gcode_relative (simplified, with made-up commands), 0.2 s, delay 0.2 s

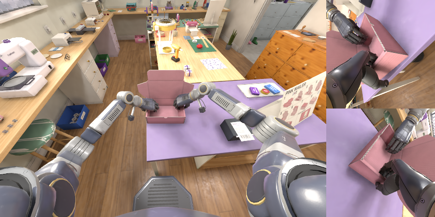R 572 -144 846, 27 -9 -96, 5 100 -8, 20, tips 16 31 122, 21 65 123, 4 68 122, -12 74 121, -27 76 109. L 575 75 822, 40 4 -91, 1 100 5, 58, tips 15 -9 124, 21 -80 126, 4 -84 126, -13 -85 122, -27 -87 109. Base. Head -2 51. Camera 106 -6 1426, 62 -2 -78, -3 -100 0

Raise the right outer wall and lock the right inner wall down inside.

T1 G91 G1 X-0.3 Y-1.0 Z-0.3 A0.8 B-1.7 C0.7 S1.5
T1 M100 (index) 0.2 -2.3 -1.2
T1 M100 (middle) -0.1 -1.6 0.1
T1 M100 (ring) 0.0 -2.5 0.0
T1 M100 (little) -0.1 -1.8 0.1
T2 G91 G1 X0.0 Y0.4 Z0.0 A0.0 B0.0 C0.0 S59.6
T2 M100 (index) 0.9 -2.5 -1.4
M100 (base) 0.0 0.1 0.1
